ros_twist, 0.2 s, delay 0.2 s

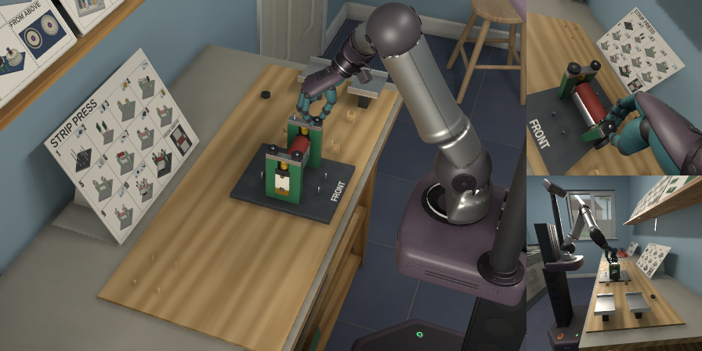R 430 -168 174, -1 0 -100, 88 48 -1, 14, tips 7 34 123, 26 63 125, 6 61 124, -11 43 56, -22 42 51. Base. Camera 15 1202 1237, 28 -70 -66, -93 -38 0

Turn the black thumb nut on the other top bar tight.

twist: {linear: {x: 0.001, y: -0.002, z: -0.001}, angular: {x: -0.01, y: -0.01, z: -0.03}}
gripper: {position: 0.000}
thumb: {thumb_x: 0.000, thumb_y: 0.000, thumb_z: 0.000}
index: {index_x: -0.003, index_y: -0.006, index_z: -0.004}
middle: {middle_x: 0.000, middle_y: 0.000, middle_z: 0.000}
ring: {ring_x: 0.000, ring_y: 0.000, ring_z: 0.000}
little: {little_x: 0.000, little_y: 0.000, little_z: 0.000}
cmd_vel: {linear: {x: 0.000, y: 0.000}, angular: {z: 0.00}}
